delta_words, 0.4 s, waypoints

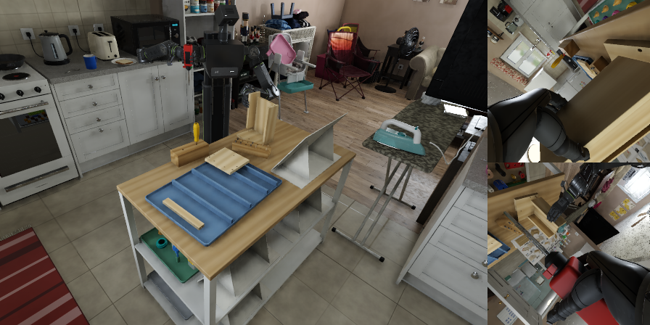R -255 429 1536, 35 4 -94, 93 10 35, 31, tips 13 -3 105, 21 44 100, 4 38 100, -12 40 99, -24 48 90. L 105 660 1565, 64 -1 -77, 77 0 64, 74, tips 13 2 104, 18 -84 105, 3 -84 105, -10 -84 102, -23 -80 89. Base. Camera 1646, 4 57 82, 100 -7 0

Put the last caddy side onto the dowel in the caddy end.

R up 1 tipaway 0 close 15t496526502i495487493m501493495r504492494l503494497 L down 5 close 15t502447488i499530501m501515500r501508501
